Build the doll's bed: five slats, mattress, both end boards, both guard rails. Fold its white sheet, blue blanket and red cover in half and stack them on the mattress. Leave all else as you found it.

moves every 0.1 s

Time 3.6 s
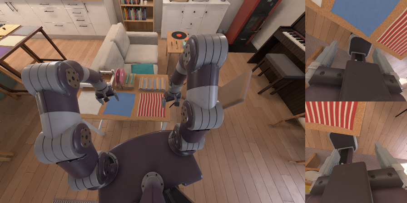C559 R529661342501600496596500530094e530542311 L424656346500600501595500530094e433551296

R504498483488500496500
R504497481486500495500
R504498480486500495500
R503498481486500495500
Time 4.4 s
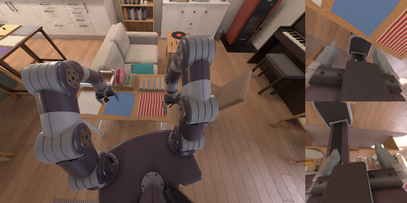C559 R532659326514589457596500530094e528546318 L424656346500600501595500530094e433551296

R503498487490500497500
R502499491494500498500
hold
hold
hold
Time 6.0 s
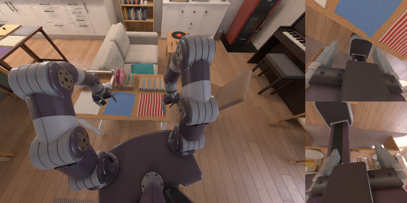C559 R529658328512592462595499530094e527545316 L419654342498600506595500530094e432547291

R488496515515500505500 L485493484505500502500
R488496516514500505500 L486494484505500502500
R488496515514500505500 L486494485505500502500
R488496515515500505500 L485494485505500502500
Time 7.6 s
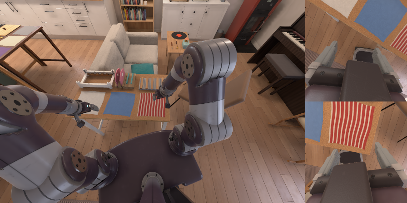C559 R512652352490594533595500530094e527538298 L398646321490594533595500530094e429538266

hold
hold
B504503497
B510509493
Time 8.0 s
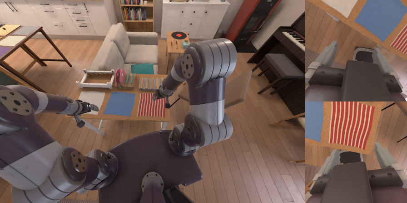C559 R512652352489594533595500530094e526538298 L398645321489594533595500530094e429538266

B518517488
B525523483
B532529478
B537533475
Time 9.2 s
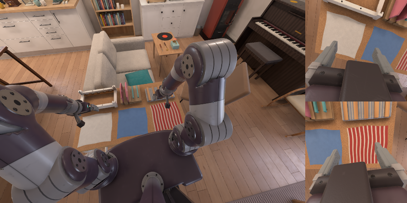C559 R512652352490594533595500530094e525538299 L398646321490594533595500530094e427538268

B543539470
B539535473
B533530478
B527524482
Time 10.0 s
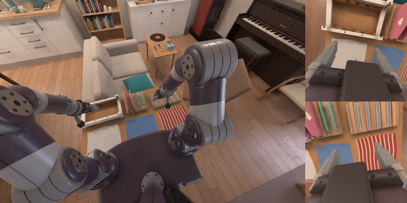C559 R513652351490594532595500530094e528538297 L399646321490594533595500530094e431538265

hold
hold
hold
hold
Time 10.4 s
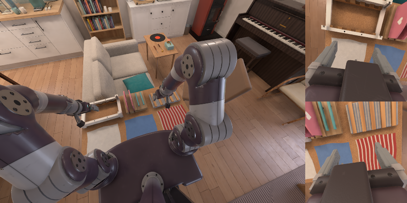C559 R512652352489594533595500530094e527538298 L398646321490594533595500530094e429538266

hold
hold
hold
B502497500
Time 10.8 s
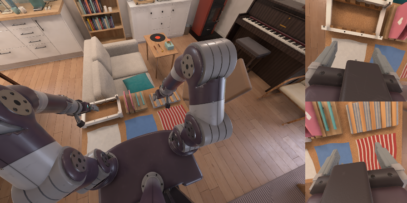C559 R512652352489594533595500530094e527538298 L398646321490594533595500530094e429538266

B508489500
B515478501
B523467501
B529458501
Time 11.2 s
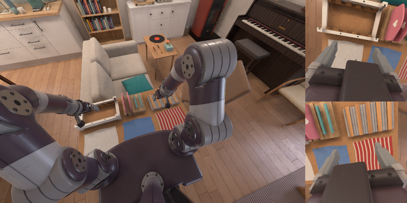C559 R513651353490594533595500530094e529538300 L399646322490594533595500530094e431538268

B534452501
B535450501
B536450502
B533454502
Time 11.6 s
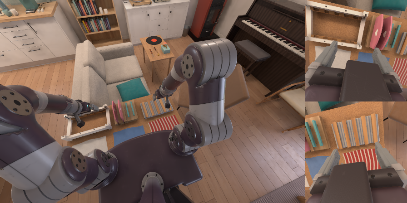C559 R512652351489594532595500530094e526538297 L398646321489594533595500530094e429538265

B529459501
B522467500
B515478500
hold
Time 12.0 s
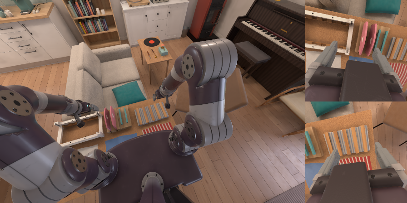C559 R511652351489594532595501530094e526538296 L398646320489594532595501530094e428538264

hold
hold
hold
hold
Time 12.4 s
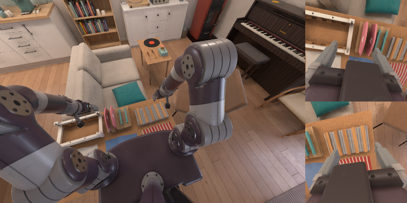C559 R512651352490594533595500530094e528538299 L398646321490594533595500530094e430538267

hold
hold
hold
hold
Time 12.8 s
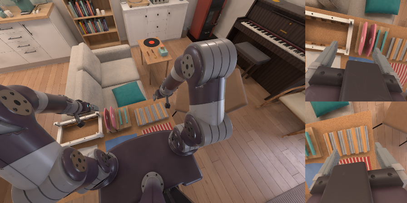C559 R512652352489594533595500530094e527538298 L398646321490594533595500530094e429538266

R506499498499501500500 L508502501499500500496
R514500497498503500500 L519506503497500499489
R522500495497505500500 L530510506495500498500
R528501493496506500500 L537513507494500498493
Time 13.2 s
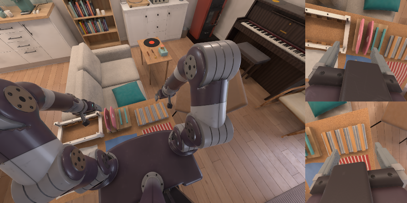C559 R517652351491595530596501527094e529538297 L405648323491595529595500530083e431538269

R530501493495507500500 L540514508493500498500
R531501492495507499500 L541515508493500498492
R531501492495507499500e509497504 L541514509493501498500
R530501492495507499500e509496507 L541514508493501497493e508504513
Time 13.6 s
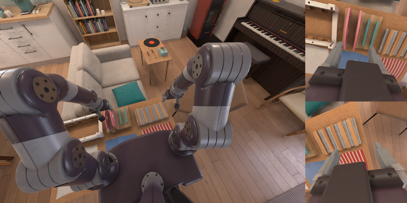C559 R530652348493597525599503517094e533538296 L422655327493598519595501530068e435541279

R530501493495507499500 L541515508494500497500e515513521
R531501492495507499500 L541517509494500497495e516514524
R531501492495507499500 L540518509494500497500e517515525
R530501492495507498500 L539519509496500497496e518516523
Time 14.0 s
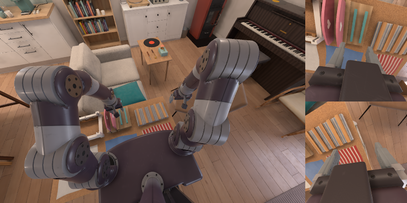C559 R542653345495598518600503506094e538538298 L439663331496600509595501530056e442547288

R530501492495507498500e506499504 L538519509497501498500e519516523
R530500492495507499500 L537520510497501498496
R530500492495506499500 L538522510497500498500
R530500492495506499500 L537523509497500498496
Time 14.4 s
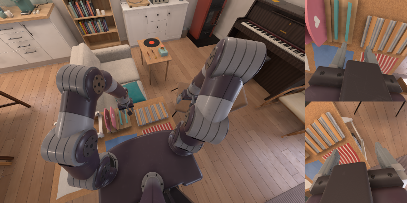C559 R555654341498599511600503497094e542538299 L456672335498600504595501530048e451555298

R530500492495507499500 L533526508497500498500
R530500492495507499500 L528528507498500498500
R529500492495507498500 L518531505499500498500
R528500491495507498500 L509533502
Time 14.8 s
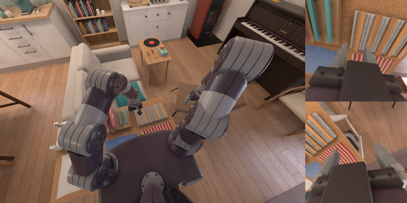C559 R568654338499600505599502486094e548540301 L467684338499600499595501530044e459566306

R522499493496505499500 L503529500
R516499495497504499500 L500522499
R509499496 L499512499
L499503499
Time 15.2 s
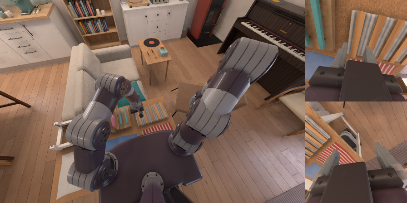C559 R575654336499600500598501480094e552541302 L468694338500600499595500530044e460574310

hold
R499499499 L499499499
hold
hold
hold
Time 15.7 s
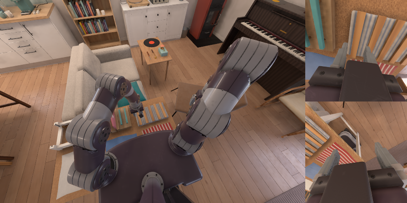C559 R575654336500600500598500480094e552541302 L468694338500600500595500530044e460574310

hold
L499499498
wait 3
L499504500500500500497
L499511500
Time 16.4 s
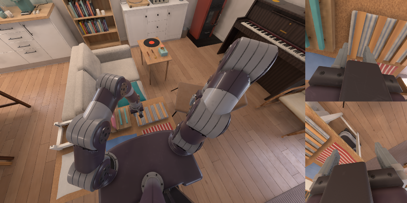C559 R575654336500600500598500480094e552541302 L468696338500600500595500530041e460574310

L499519500500500500497
L499523501500500500495
L499520501
L499514500
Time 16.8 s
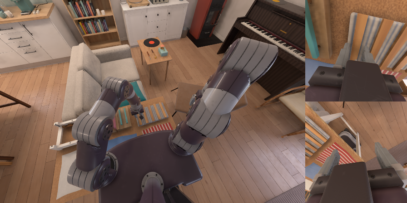C559 R575654336500600500598500480094e552541302 L468704339500600499595500530036e461582313

L500507499
hold
hold
L499499499
hold
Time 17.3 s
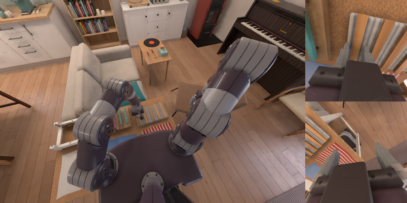C559 R575654336500600500598500480094e552541302 L468706339500600499595500530036e461584314

L499501499
L500502499
L500502499
L500502499501500500500
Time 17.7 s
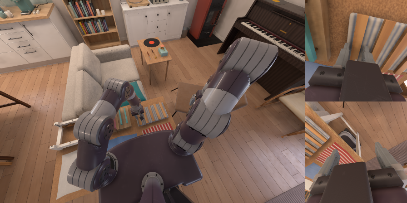C559 R575654336500600500598500480094e552541302 L468707339500600500595500530036e461584314

L499503499
L499503499
L499502499
L500502500
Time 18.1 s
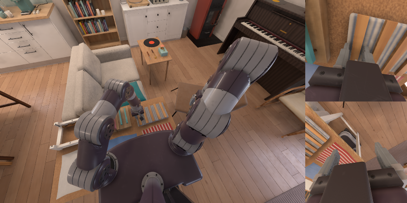C559 R575654336500600500598500480094e552541302 L468708339500600500595500530036e461586315

L500502499
L499502499
L499499499
hold
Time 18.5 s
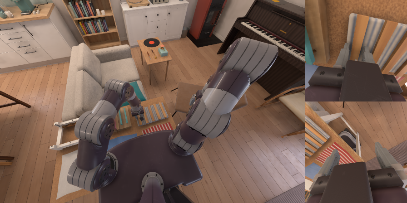C559 R575654336500600500598500480094e552541302 L468709339500600500595500530036e461586315

hold
hold
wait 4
L500498499500500500464
hold
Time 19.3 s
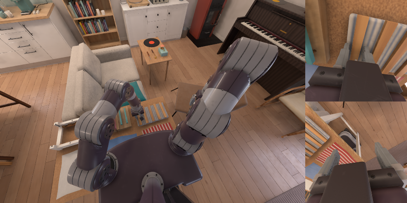C559 R575654336500600500598500480094e552541302 L468708339500600500595500530032e461586315

hold
hold
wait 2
L499490499
L499479498
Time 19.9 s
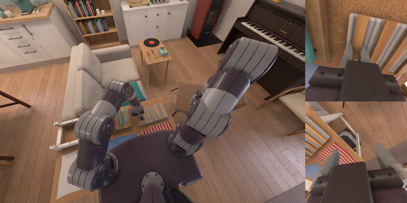C559 R575654336500600500598500480094e552541302 L468707339500600500595500530021e461585314

L497468498500500499500
L494463497
L486462495
L477465493
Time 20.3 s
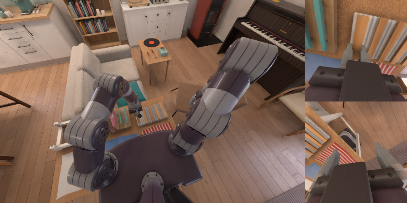C559 R575654336500600500598500480094e552541302 L466694339501600501595499530021e457572309

L468468491
L463470488
L461472488
L461474488
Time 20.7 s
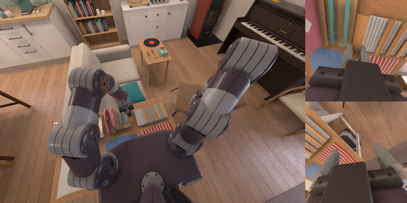C559 R575654336500600500598500480094e552541302 L453681335501600501595499530021e447560303

L460477488
L459481488
L458487488
L456492487
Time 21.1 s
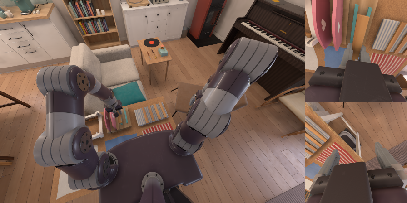C559 R575654337500600500598500480094e552541302 L433672330501600500595499530021e437553296

L455496488500500500500
L454499487
L453500487
L453500487
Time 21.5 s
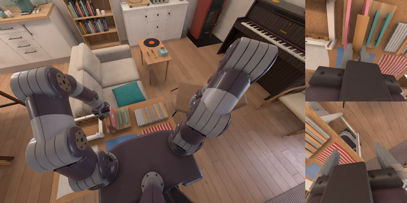C559 R575654337500600500598500480094e552541302 L414671325502600501596498530021e425553293

L453500487
L453500488
L454500488
L454500488
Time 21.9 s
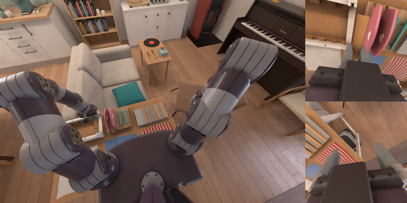C559 R575654337500600500598500480094e552541302 L397671321501600501596498530021e414554289

L454500487500500501500
L453500487
L453500488
L454502488
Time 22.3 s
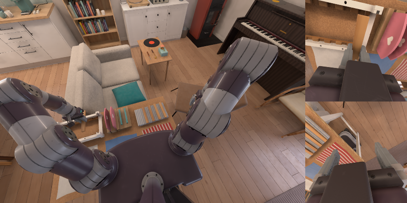C559 R575654337500600500598500480094e552541302 L375671315501600500596499529021e403558286

L454505487
L455507487
L456511487
L456514488
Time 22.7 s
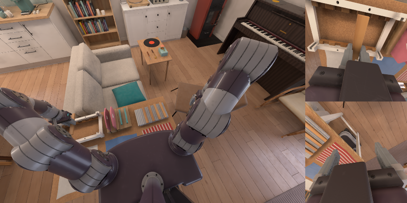C559 R575654337500600500598500480094e552541302 L357674310501600500596499530021e393564283

L456516488
L457517488
L456520487
L456522487501500501500
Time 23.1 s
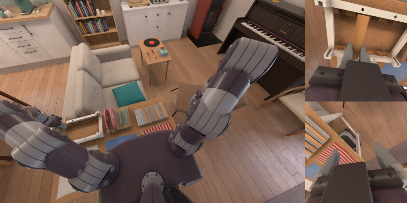C559 R575654337500600500598500480094e552541302 L338682305501600500596499529021e382577281

L464524489
L475525492
L487524496
L496521499
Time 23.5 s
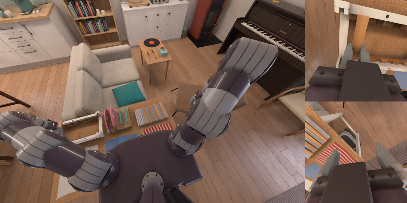C559 R576654337500600500598500480094e553541302 L327691302501600500596499530021e375591279

L501513500
hold
hold
hold
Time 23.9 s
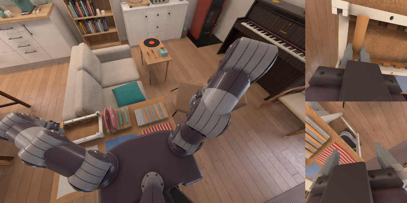C559 R576654337500600500598500480094e552541302 L327696302500600501596499530021e374593279

hold
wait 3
L503504498
L505508497499500501500
L504507497
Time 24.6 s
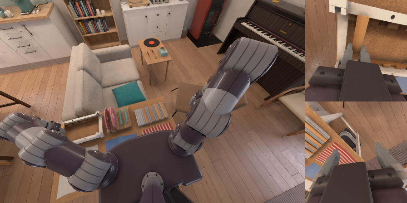C559 R576654337500600500598500480094e552541302 L328698302500600500596500529021e374594279

hold
hold
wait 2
L501502499
L501504499
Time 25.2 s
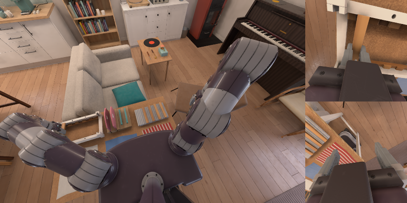C559 R575654337500600500598500480094e552541303 L328699302499600500596501529021e374594279

L501498499
hold
L500498500
hold
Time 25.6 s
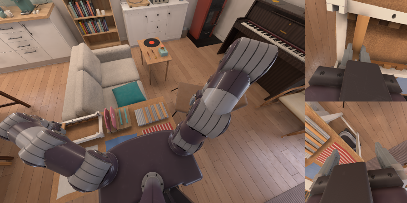C559 R576654337500600500598500480094e552541302 L328699302500600500596500530021e374594279

hold
hold
hold
L500499498
hold
